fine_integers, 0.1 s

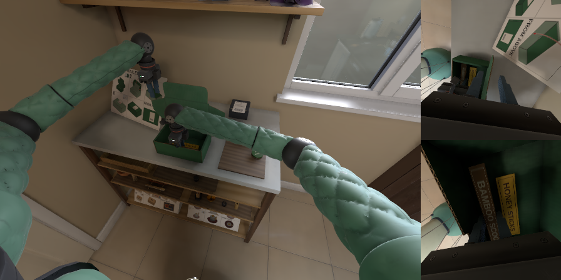R 698 247 43, 0 0 -100, 99 -13 0, 25. L 840 391 258, 1 0 -100, 99 -13 1, 34. Base. Camera 148 18 670, 70 10 -70, 15 -99 0
69789,24713,4317,23566,20769,-59,2484,84027,39075,25812,23631,20658,73,3390,0,0,0

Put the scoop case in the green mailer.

69732,24744,2421,23557,20773,-34,2017,84011,39147,25788,23626,20658,62,3390,1,-19,0
